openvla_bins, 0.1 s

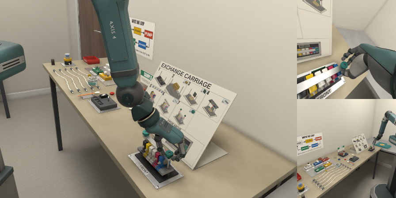R 65 167 701, 1 81 59, 93 21 -31, 22, tips 8 28 123, 29 67 125, 3 64 124. Base. Camera 541, 7 -90 -42

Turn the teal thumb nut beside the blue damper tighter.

128 128 129 116 108 122 90 128 128 128 127 128 128 129 126 128 128 128 128
